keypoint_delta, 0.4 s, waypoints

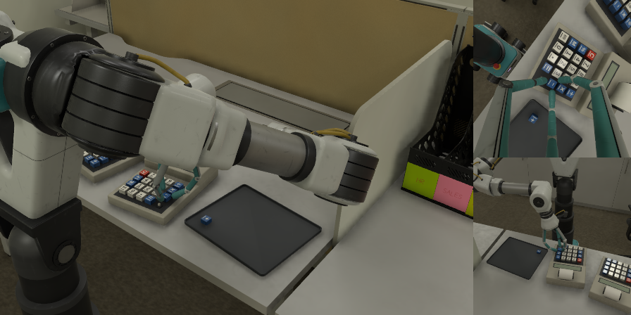R -156 769 1020, -25 96 16, 51 -1 86, 26, tips 0 -19 199, 18 11 199, -16 9 199. Camera 821, 1 55 84, 100 -1 0

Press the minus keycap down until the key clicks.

R468485519560510471553511459t500504500i496498500m503499501
